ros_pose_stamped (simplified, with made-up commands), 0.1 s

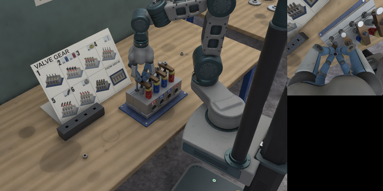R 429 58 196, 0 0 -100, -100 -3 0, 13, tips 0 -15 157, 16 0 157, 0 16 157, -16 0 157. Base. Camera -172 883 996, 43 -61 -67, -82 -58 -1
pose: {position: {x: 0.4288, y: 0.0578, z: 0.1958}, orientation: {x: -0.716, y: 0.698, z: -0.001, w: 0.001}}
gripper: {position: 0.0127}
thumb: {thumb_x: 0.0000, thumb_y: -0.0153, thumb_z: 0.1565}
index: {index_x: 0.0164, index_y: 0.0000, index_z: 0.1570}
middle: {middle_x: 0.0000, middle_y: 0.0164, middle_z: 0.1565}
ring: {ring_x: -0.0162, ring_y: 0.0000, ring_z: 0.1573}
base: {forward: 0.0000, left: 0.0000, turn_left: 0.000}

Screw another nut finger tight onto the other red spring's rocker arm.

pose: {position: {x: 0.4290, y: 0.0576, z: 0.1954}, orientation: {x: -0.676, y: 0.737, z: -0.001, w: 0.001}}
gripper: {position: 0.0000}
thumb: {thumb_x: 0.0000, thumb_y: -0.0073, thumb_z: 0.1525}
index: {index_x: 0.0034, index_y: 0.0000, index_z: 0.1510}
middle: {middle_x: 0.0000, middle_y: 0.0024, middle_z: 0.1485}
ring: {ring_x: -0.0022, ring_y: 0.0000, ring_z: 0.1503}
